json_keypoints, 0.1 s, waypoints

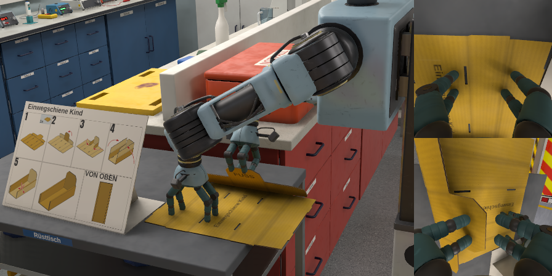R 369 -71 80, -1 41 -91, -2 91 41, 34, tips 19 -25 109, 19 25 110, -19 25 110, -19 -25 109. L 453 50 17, 0 -1 -100, 100 1 0, 87, tips 19 54 131, 19 -49 132, -19 -54 132, -19 41 132. Base. Camera -225 1252 723, 43 -83 -34, -89 -44 -5
{"right": {"points": [369.4, -120.8, 188.9, 369.3, -95.7, 68.5, 368.2, -46.4, 90.9], "thumb": [18.6, -25.2, 109.4], "index": [18.6, 25.1, 109.9], "middle": [-18.6, 25.1, 109.9], "ring": [-18.6, -25.1, 109.4]}, "left": {"points": [452.7, 50.4, 137.2, 506.5, 50.3, 17.4, 399.7, 49.1, 17.1], "thumb": [18.6, 54.2, 131.1], "index": [18.6, -48.9, 131.7], "middle": [-18.6, -53.5, 131.7], "ring": [-18.6, 41.4, 131.9]}, "base": [0.0, 0.0, 0.000]}

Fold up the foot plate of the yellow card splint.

{"right": {"points": [374.1, -168.1, 219.4, 373.5, -142.0, 99.2, 372.4, -92.5, 122.3], "thumb": [18.6, -25.8, 110.0], "index": [18.6, 24.7, 109.5], "middle": [-18.6, 24.7, 109.5], "ring": [-18.6, -24.5, 109.3]}, "left": {"points": [453.2, 51.9, 126.4, 513.1, 52.4, 6.5, 393.6, 50.8, 6.4], "thumb": [18.6, 54.0, 131.1], "index": [18.6, -61.8, 129.6], "middle": [-18.6, -54.1, 131.6], "ring": [-18.6, 67.6, 127.9]}, "base": [0.3, -0.3, 0.000]}
